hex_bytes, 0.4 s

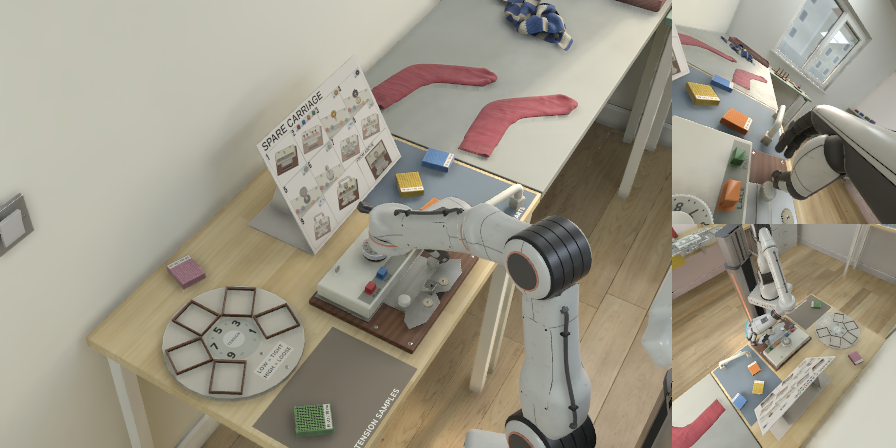R 267 1334 1304, 25 95 22, 73 -33 60, 32, tips 19 41 177, 34 94 178, 9 94 178, -14 57 93, -31 55 84. Base. Camera 1391, 1 70 72, 100 -1 0

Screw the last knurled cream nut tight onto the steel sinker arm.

7A87B97EC800800800AF38167F47FC800800800800800800800800800800800800800800800
